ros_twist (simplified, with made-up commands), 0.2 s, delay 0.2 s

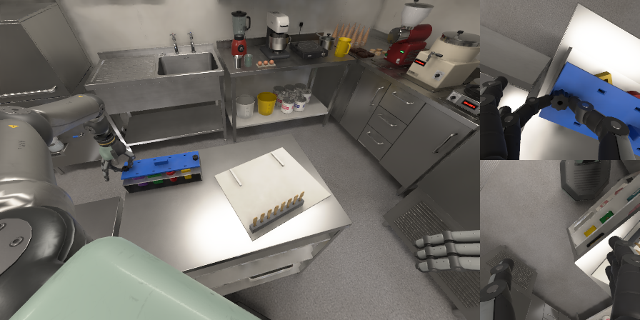R 377 -303 367, 0 0 -100, 0 100 0, 126, tips 0 -75 145, 23 74 147, 0 74 147, -23 74 147. L 405 736 107, -1 -1 -100, 87 -49 -1, 20, tips 0 20 144, 23 -78 145, 0 -18 146, -23 -78 145. Base. Head 25 47. Camera 126 36 755, 61 29 -74, 43 -90 0

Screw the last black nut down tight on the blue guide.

right_twist: {linear: {x: 0.000, y: 0.000, z: 0.000}, angular: {x: 0.00, y: 0.00, z: 0.00}}
right_gripper: {position: 0.126}
right_thumb: {thumb_x: 0.000, thumb_y: 0.000, thumb_z: 0.000}
right_index: {index_x: 0.000, index_y: 0.000, index_z: 0.000}
right_middle: {middle_x: 0.000, middle_y: 0.000, middle_z: 0.000}
right_ring: {ring_x: 0.000, ring_y: 0.000, ring_z: 0.000}
left_twist: {linear: {x: 0.004, y: 0.001, z: 0.004}, angular: {x: 0.00, y: 0.00, z: -0.44}}
left_gripper: {position: 0.005}
left_thumb: {thumb_x: 0.000, thumb_y: 0.000, thumb_z: 0.000}
left_index: {index_x: 0.000, index_y: 0.000, index_z: 0.000}
left_middle: {middle_x: 0.000, middle_y: 0.000, middle_z: 0.000}
left_ring: {ring_x: 0.000, ring_y: 0.000, ring_z: 0.000}
cmd_vel: {linear: {x: 0.000, y: 0.000}, angular: {z: 0.00}}
head: {pan: 0.00, tilt: 0.00}
